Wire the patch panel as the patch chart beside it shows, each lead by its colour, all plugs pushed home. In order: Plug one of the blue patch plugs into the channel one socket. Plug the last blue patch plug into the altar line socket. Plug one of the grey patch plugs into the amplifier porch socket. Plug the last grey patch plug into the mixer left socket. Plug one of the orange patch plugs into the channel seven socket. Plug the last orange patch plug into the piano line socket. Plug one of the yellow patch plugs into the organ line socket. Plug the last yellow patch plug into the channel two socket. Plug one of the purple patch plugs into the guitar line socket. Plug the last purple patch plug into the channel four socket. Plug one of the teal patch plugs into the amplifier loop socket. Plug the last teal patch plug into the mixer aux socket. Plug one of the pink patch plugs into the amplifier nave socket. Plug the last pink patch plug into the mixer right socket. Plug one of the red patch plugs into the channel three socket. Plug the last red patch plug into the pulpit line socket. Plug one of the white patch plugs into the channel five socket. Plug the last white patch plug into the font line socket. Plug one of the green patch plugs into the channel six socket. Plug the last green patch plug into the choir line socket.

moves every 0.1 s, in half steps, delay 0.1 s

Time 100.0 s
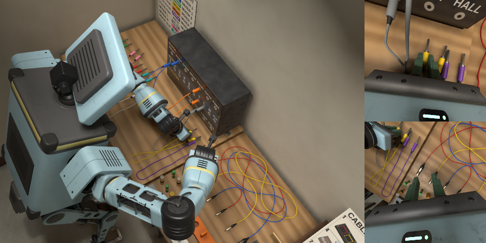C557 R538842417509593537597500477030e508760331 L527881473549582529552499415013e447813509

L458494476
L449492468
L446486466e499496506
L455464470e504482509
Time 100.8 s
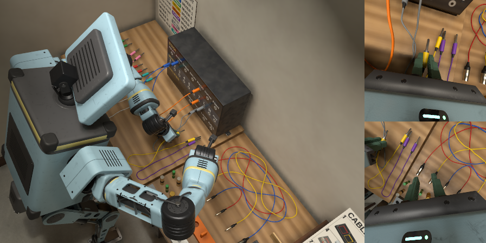C557 R538842417508593536597500477030e508760331 L509864463546584528552499415013e447806515

L406442470483498528500e491480526
L393446477482498530500
L394438491483500528500
L409426514488500523500e479464547
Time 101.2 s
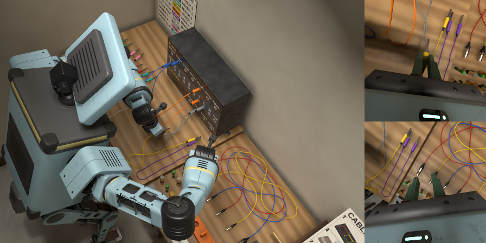C557 R538842417509593537597500477030e508760331 L491853459531593518553499415013e445803519

L427418535493500516500e477432556
L450422545e472434553
L469430549e467434549
L490428563502500498500e459424549
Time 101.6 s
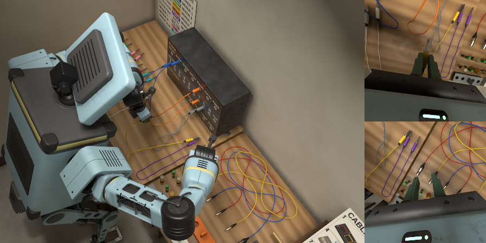C557 R538842417509593537597500477030e508760331 L476835468523596514552500415013e438788533

L510424580506500491500e451432551
L542436587511498484500e456458544
L568458586514498479500e467476529
L590478580516500476500e481490516
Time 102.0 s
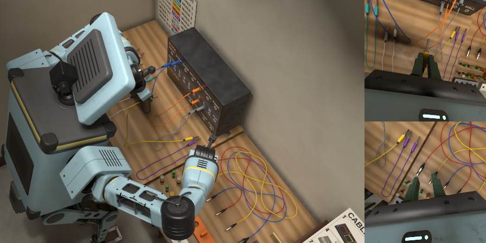C557 R538842417508593536597500477030e508760331 L483822485533592521553500415013e429778542

L598488572515500474500e489496508
L593502565514500477500e498508502
L583510559513500481500e500518502
L571524549508500488500e507530496
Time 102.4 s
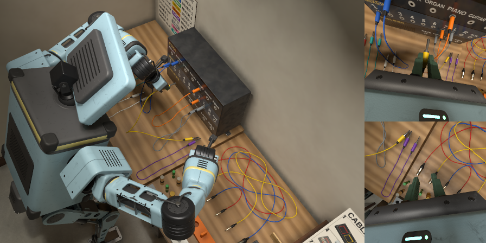C557 R538842417509593536597500477030e508760331 L501821498545584529553501415013e427778543

L563532538
L553538530502502498500
L544536526
L525524513
